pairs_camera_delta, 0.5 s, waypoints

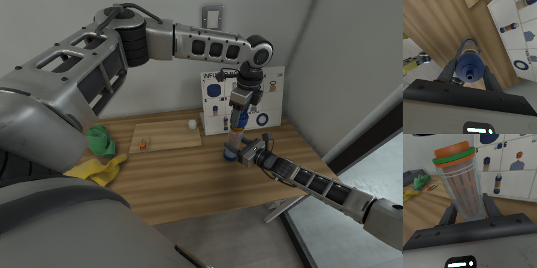R 128 30 603, -63 -39 66, 76 -47 45, 56. L 132 -56 504, 0 68 73, 61 -58 54, 59. Base. Head 30 47. Camera 1356, 0 -69 -73

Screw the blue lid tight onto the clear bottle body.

R: position x=+0 y=+1 z=+1 rotation rx=-0.3 ry=+0.1 rz=-0.1 grip=-10 | L: position x=+1 y=+9 z=+11 rotation rx=+0.0 ry=+0.0 rz=+0.1 grip=-10
